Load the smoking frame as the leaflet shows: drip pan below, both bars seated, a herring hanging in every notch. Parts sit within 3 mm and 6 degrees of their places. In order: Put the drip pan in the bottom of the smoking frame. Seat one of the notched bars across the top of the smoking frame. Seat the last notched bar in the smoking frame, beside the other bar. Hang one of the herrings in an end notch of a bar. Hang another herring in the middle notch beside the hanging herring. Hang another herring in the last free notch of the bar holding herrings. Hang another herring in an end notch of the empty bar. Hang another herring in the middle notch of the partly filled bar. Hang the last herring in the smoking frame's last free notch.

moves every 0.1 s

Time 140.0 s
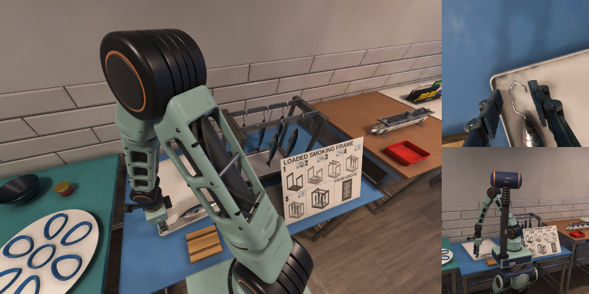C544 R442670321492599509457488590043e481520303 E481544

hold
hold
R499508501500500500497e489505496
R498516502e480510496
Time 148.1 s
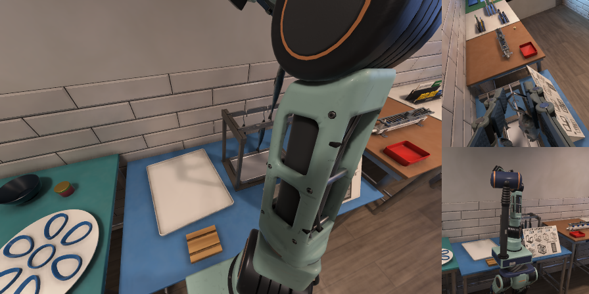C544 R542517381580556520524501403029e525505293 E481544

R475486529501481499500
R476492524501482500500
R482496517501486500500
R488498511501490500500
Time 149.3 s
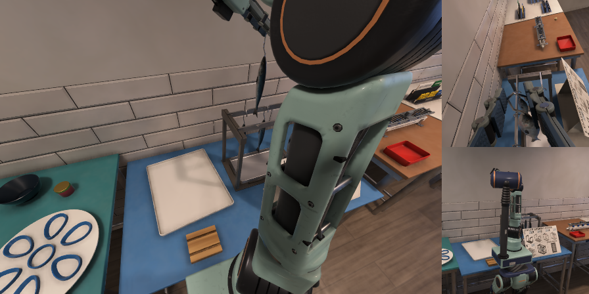C544 R532525392572555542549502413029e523504287 E481544

R499548501499499501500
R499549502
R499550501
R499548501499500501500e505502506
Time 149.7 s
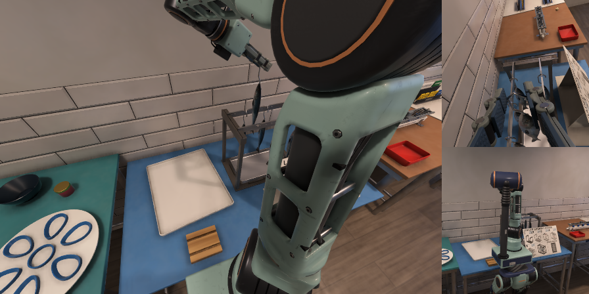C544 R532547392572556542550502413029e523503285 E481544

R499548501e507503511
R500546502499501501500
R499547501499501501500
R498546501499502501500
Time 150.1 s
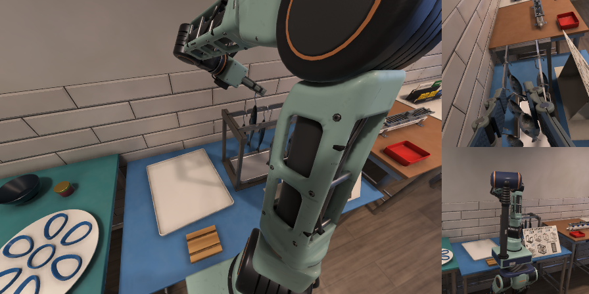C544 R532568393572556541548502413029e526505291 E481544

R499543501499503501500
R500541501499503500500
R500532501499502500500
R499523500
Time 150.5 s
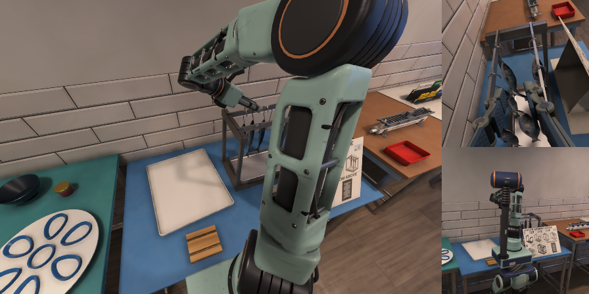C544 R532584393573557538545501411029e528508301 E481544

R499511500
hold
hold
hold
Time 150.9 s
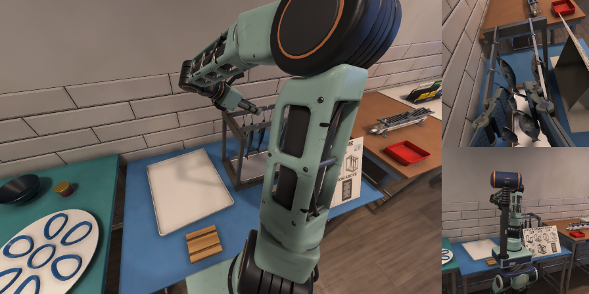C544 R531586393573557538545501411029e528509303 E481544

R500500500500501500500
R501501498e503501502
R503505491500499500500
R506508483
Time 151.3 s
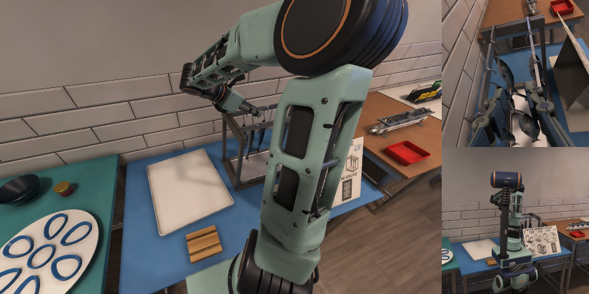C544 R532588391573557538545501411029e528509302 E481544

R507510480500499499500
R507513482
R505516487
R502517492
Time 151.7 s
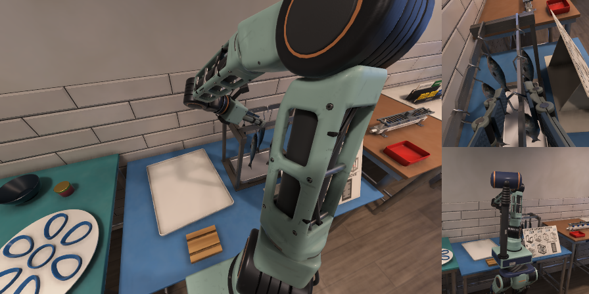C544 R535594384573556538546501411029e527507297 E481544

R501518497
R500516500
R500509500
R500502500500499500514
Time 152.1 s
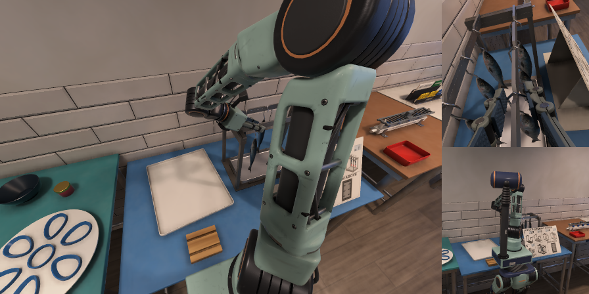C544 R535599384573556538546501411029e528508301 E481544

R500501500
hold
hold
hold
hold
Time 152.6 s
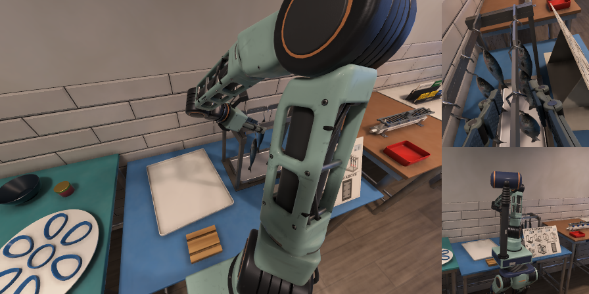C544 R535599384573556539547501411043e528508301 E481544

R494492497
R488484494
R483476491
R481471490500500500513
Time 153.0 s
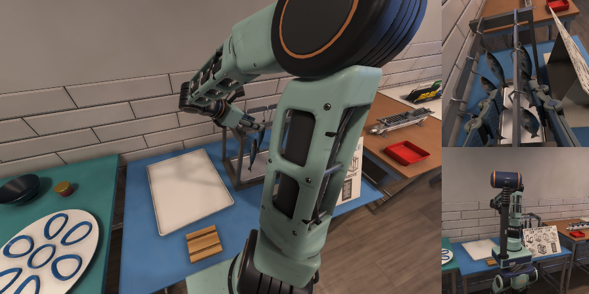C544 R531593381573556539547501412043e526506296 E481544

R481466489
R482462490500501500524
R484462491
R486465492500500500508
